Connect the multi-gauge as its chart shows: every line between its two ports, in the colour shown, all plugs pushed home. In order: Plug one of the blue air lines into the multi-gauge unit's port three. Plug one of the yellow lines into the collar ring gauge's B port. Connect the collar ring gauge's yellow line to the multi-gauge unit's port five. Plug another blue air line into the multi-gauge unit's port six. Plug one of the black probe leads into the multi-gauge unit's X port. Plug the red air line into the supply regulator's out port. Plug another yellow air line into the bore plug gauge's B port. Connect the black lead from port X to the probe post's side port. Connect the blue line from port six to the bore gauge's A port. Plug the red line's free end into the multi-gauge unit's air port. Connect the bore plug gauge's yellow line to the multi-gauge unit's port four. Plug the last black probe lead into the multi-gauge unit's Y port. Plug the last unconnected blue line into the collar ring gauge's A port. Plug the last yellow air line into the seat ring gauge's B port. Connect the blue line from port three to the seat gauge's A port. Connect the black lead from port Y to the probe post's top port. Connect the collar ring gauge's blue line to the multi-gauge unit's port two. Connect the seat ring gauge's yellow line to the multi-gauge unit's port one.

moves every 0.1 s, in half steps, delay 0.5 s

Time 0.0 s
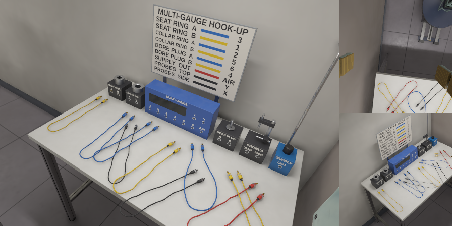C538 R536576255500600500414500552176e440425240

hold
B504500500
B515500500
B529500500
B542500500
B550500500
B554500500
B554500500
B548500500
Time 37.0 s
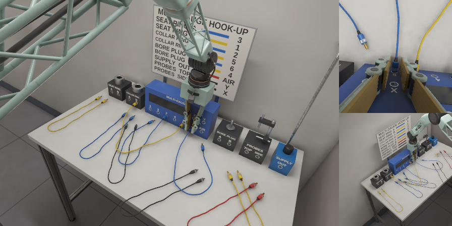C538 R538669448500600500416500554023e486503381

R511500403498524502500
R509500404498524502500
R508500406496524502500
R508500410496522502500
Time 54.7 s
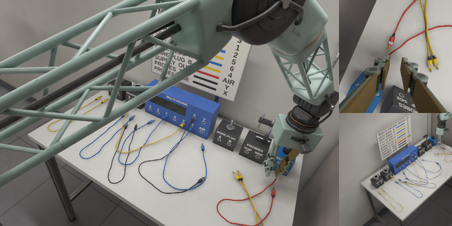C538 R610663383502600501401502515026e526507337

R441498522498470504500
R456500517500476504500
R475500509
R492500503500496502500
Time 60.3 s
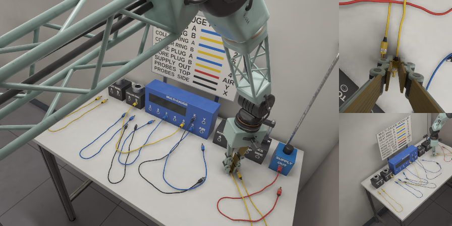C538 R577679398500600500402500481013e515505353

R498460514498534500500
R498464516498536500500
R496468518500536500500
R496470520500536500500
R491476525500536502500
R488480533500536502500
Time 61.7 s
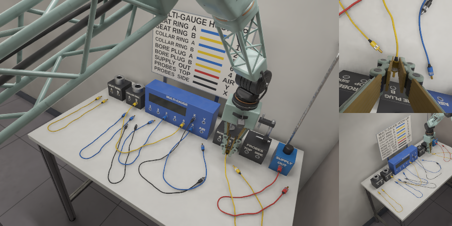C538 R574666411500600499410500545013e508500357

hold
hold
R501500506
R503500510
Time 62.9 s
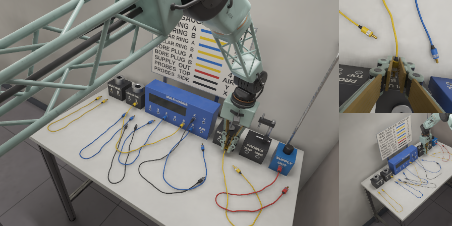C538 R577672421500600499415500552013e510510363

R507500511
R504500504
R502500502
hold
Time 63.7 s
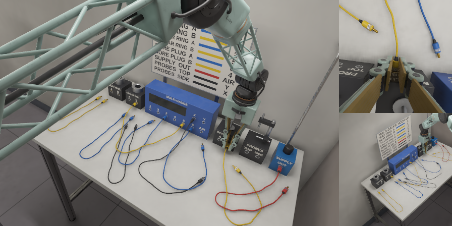C538 R579672424500600499415500552013e510513365

hold
R500500500500500500510
R500500500500500500509
hold
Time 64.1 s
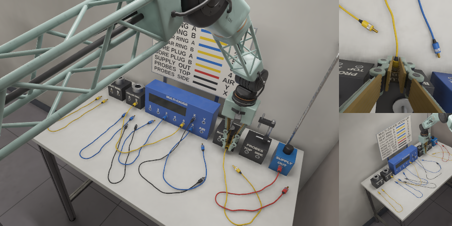C538 R579672424500600499415500552013e510513365

hold
R500500500
hold
R500494500502500500500
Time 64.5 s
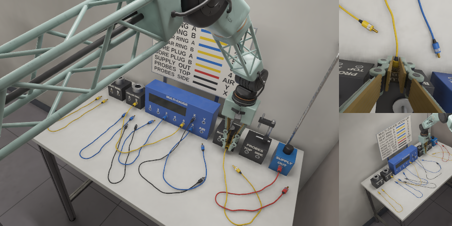C538 R579672424500600499415501552013e510513365

R500476500502502500500
R496454496502506500500
R486434484500510500500
R474434465500512500500
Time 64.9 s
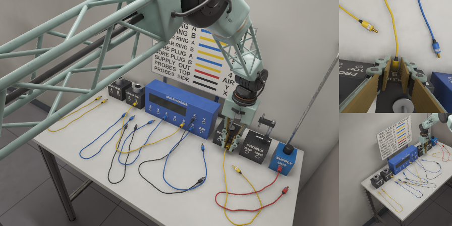C538 R579672424500600499415501552022e510513365

R456456443500514502500
R446482428498516502500
R440494423498516502500
R436498422498516504500
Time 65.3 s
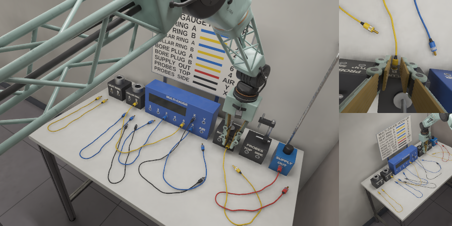C538 R578665424500600500416500555022e509509363

R438504421498516504500
R440510423498514504504
R444518427496514504500
R451526438496512504500
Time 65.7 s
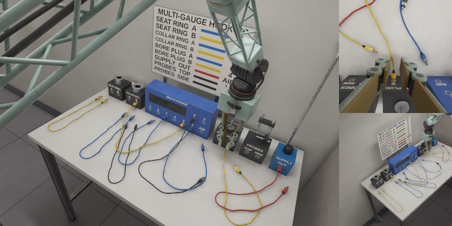C538 R568657411501600501423501564022e504492356

R465526456498510504500
R479518473498506504500
R491510489
hold
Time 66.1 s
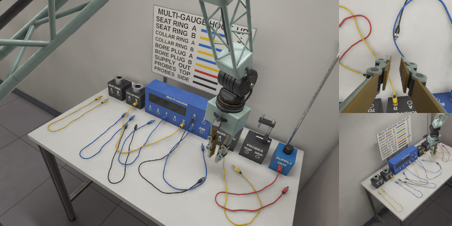C538 R555658394502600502431500572022e499480349

hold
hold
hold
hold
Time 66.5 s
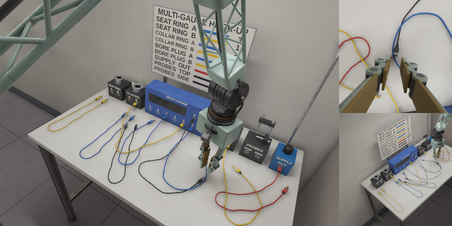C538 R548663385501600501436500576026e499477347

R489514493500502500493
R477528485
R477544485
R481550490
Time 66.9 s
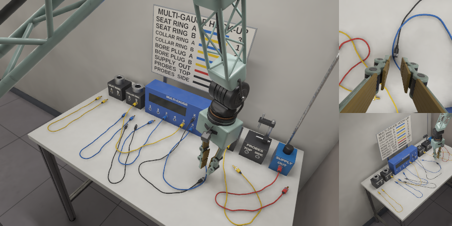C538 R548663385500600500435500576026e500478347

R489548495
R496540498
R500526498
R500518500500502500500
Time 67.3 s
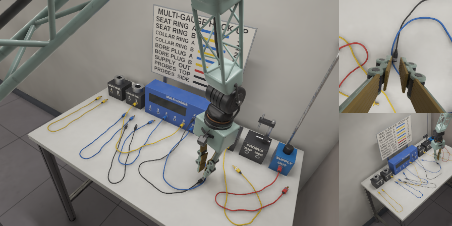C538 R545667383500600500436500577020e500479348

hold
hold
R500502500
R500502500500500500481
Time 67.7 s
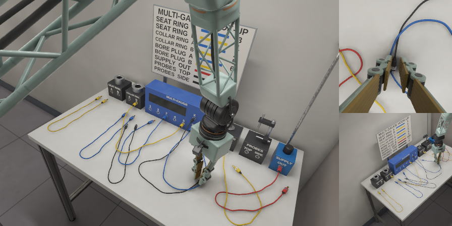C538 R543677382500600500436500577019e503485350

hold
hold
hold
R500500500
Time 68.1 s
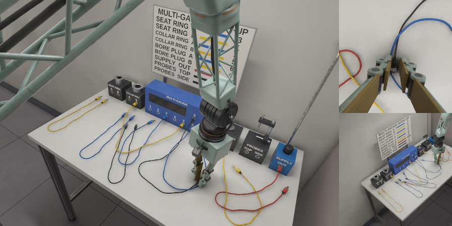C538 R543678382500600500437500577019e504487351

hold
hold
hold
R504480500500496500500
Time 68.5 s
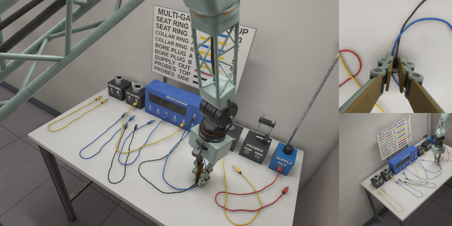C538 R543678382500600500437500577012e504487351

R512458503500494500500
R523432509500492500500
R539424512500488500500
R564436519498486502500
R588462526498486502500
R601488529500486502500
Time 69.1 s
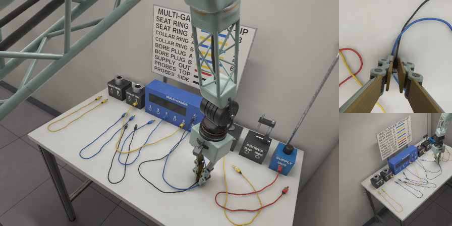C538 R544675383500600500435500576012e504486351

R605498530502486498500
R607502530502486496500
R606504528503486494500
R606504528503486494500
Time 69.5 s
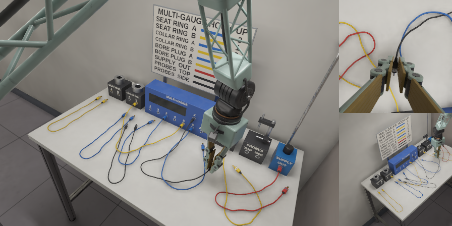C538 R555661386500600500429500570012e501479346

R603504530503488494500
R589510528503490494500
R572520524503490494500
R546534521
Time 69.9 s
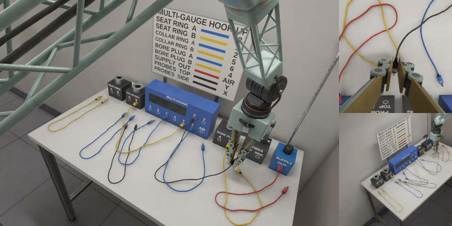C538 R577660392498600499422499562012e510489345

R528544519500496496500
R514544518
R508538515502498496500
R503522508
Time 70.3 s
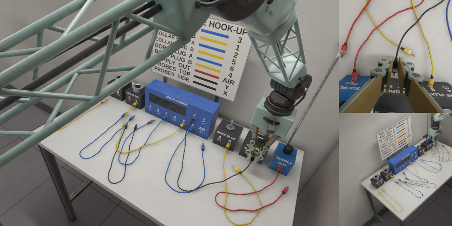C538 R598661398498600499416499555012e519504346

R500510502
hold
R500500500
hold
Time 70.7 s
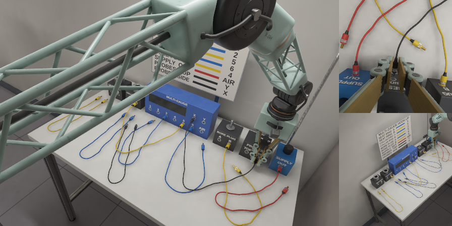C538 R603669402499600499415499552012e523516349

R504500504498500502500
R505498509496500502500
R509498513496500502500
R510498515
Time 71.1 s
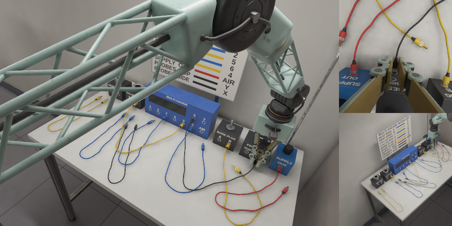C538 R604671403500600500415500552012e524517349

R510500515
R512502519
R512502519
R514500522
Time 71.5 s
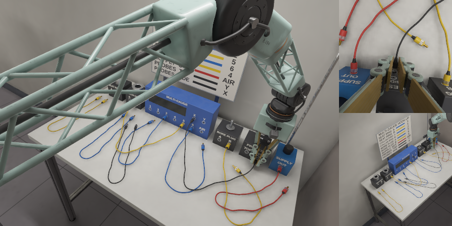C538 R604671404499600499415500552012e524519350

R507500509
R504500502
R502500502
hold
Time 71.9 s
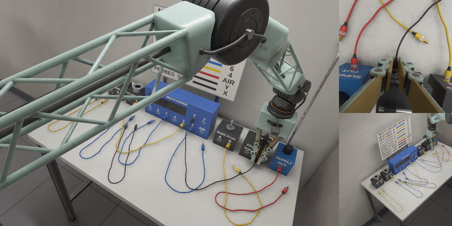C538 R606671406498600497415500552012e525524352

hold
R500502500
hold
hold
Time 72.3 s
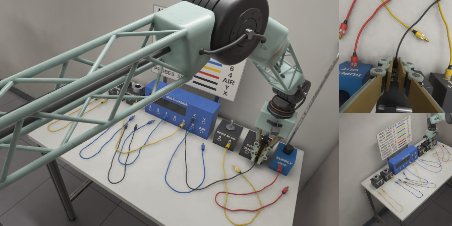C538 R606671407499600498415500552012e525524352

hold
hold
hold
hold
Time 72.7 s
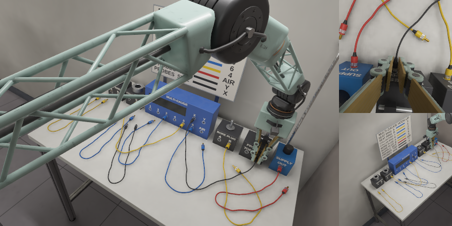C538 R606671407499600498415500552012e524524352

hold
R500500500500500500511
hold
hold
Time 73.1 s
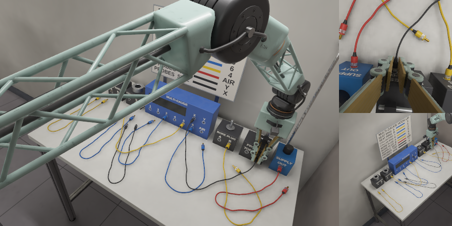C538 R606671407499600498415500552012e524523352

hold
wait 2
R500496498
R498480498502496500500
R488464499502490500503
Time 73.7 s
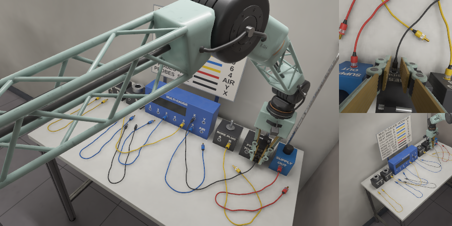C538 R606671407499600498415500552023e524523352

R460462512502484500500
R433472527500482500500
R413486537498482500500
R407494544500480500500
R406500546500480502500
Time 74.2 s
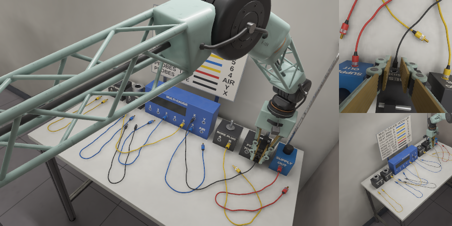C538 R606668406499600499413500550023e524522352

R407500544500482502500
R406500546500482502500
R407498544500482504500
R411500540500484504500
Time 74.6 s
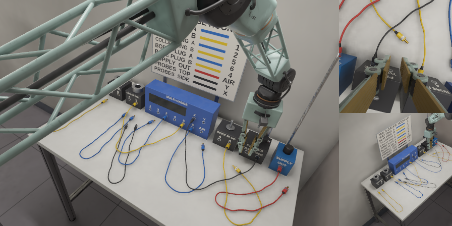C538 R591663412501600500407501538026e516509355

R419500537500484502500
R436500529500488502500
R460500520500492504500
R483500510
